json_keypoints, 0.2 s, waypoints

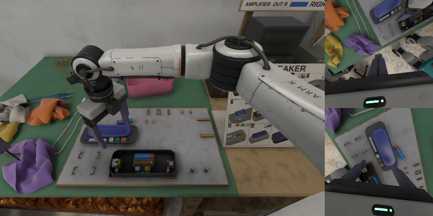R 501 19 88, 0 0 -100, 63 -78 0, 102. L 435 246 225, 0 -1 -100, -64 -77 0, 2. Base. Head -19 45. Camera 147 -27 524, 67 -23 -71, -33 -94 0
{"right": {"points": [500.2, 18.2, 208.4, 462.5, 66.2, 88.5, 538.9, -28.7, 88.3]}, "left": {"points": [435.0, 246.4, 345.4, 428.2, 237.1, 225.5, 442.3, 254.3, 225.4]}, "base": [0.0, 0.0, 0.000], "head": [-0.339, 0.787]}

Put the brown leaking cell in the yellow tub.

{"right": {"points": [471.9, 0.7, 207.4, 453.0, 46.1, 87.5, 489.3, -44.7, 87.3]}, "left": {"points": [434.8, 246.2, 345.6, 428.8, 238.0, 225.6, 441.5, 253.4, 225.5]}}
